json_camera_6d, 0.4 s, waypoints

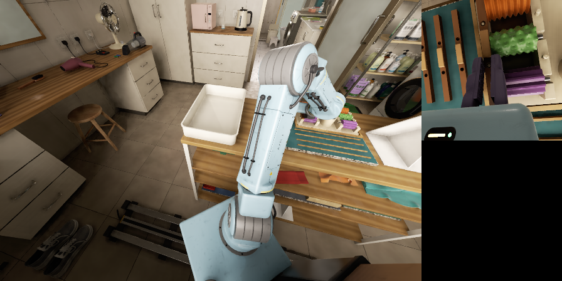R 467 -149 703, 19 -12 97, 96 20 -17, 10. Base. Camera 493, 0 -66 -75
{"arm": {"position": [0.467, -0.149, 0.703], "rotation": [0.179, -0.972, -0.151, 0.965, 0.203, -0.168], "gripper": 0.010}, "base": [0.000, 0.000, 0.000]}

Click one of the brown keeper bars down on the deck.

{"arm": {"position": [0.467, -0.149, 0.703], "rotation": [0.179, -0.971, -0.156, 0.965, 0.204, -0.166], "gripper": 0.021}, "base": [0.000, 0.000, 0.000]}
